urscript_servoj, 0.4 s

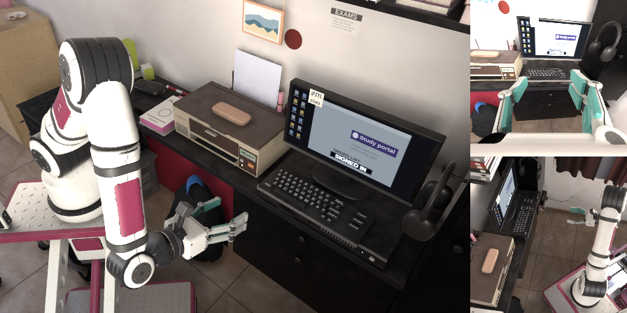R joints 130 35 -22 128 84 93 13, 97 -394 1024, 61 -77 -20, -78 -63 7, 76. Torso joints 388. Camera -439 -360 1675, 74 -7 -67, -9 -100 1
servoj([2.2669, 0.6175, -0.3902, 2.2374, 1.4689, 1.6227, 0.2274])
rq_move(93)
set_torso([0.388])

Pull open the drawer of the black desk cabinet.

servoj([2.1935, 0.7960, -0.3174, 2.1193, 1.5287, 1.5168, 0.2095])
rq_move(127)
